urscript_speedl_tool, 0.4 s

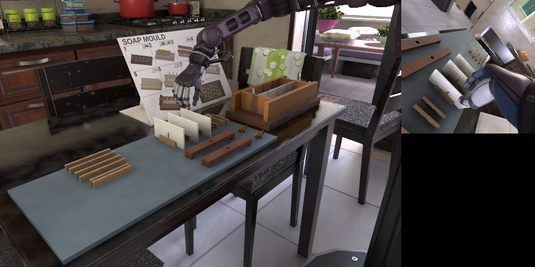R -31 309 881, -3 100 3, -62 0 -78, 20, tips 12 23 105, 18 55 106, 3 55 105, -10 56 102, -23 58 92. Base. Camera 1166, 0 42 91, 100 1 0

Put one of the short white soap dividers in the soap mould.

speedl(in_tool([0.002, 0.001, 0.035, 0.00, 0.00, 0.00]), a=5)
rq_move(194)
set_thumb([0.000, 0.000, 0.000])
set_index([0.000, 0.000, 0.000])
set_middle([0.000, 0.000, 0.000])
set_ring([0.000, 0.000, 0.000])
set_little([0.000, 0.000, 0.000])
set_base([0.000, 0.000, 0.000])
